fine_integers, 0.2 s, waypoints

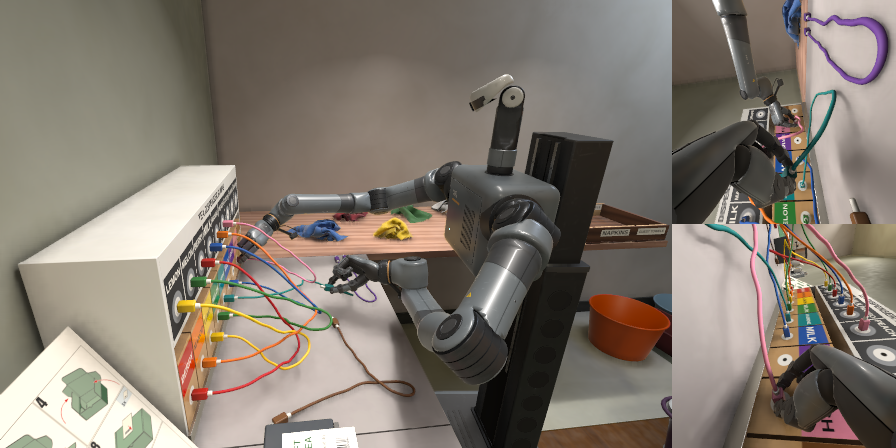R 776 -168 72, 71 10 -69, 6 98 19, 0, tips 15 36 123, 25 60 125, 6 45 63, -14 43 57. L 474 56 89, 86 27 -44, -43 85 -32, 1, tips 16 -34 123, 25 -59 124, 6 -45 64, -14 -43 56. Base. Camera 482 912 567, -2 -94 -33, -100 1 1
77572,-16777,7234,1595,23408,1987,25,1485,3589,12252,2465,5994,12531,560,4534,6303,-1355,4283,5658,47432,5554,8923,-6625,19140,-410,148,1640,-3408,12317,2463,-5946,12423,560,-4464,6359,-1355,-4271,5628,0,0,0

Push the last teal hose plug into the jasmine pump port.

77434,-16888,7303,1581,23410,1973,54,1685,4189,12052,2465,5294,12331,560,4454,6356,-1343,4268,5673,48763,4079,10981,-7073,19350,-2,0,2040,-5001,11803,2267,-4282,11731,560,-4471,6356,-1344,-4275,5620,17,0,2
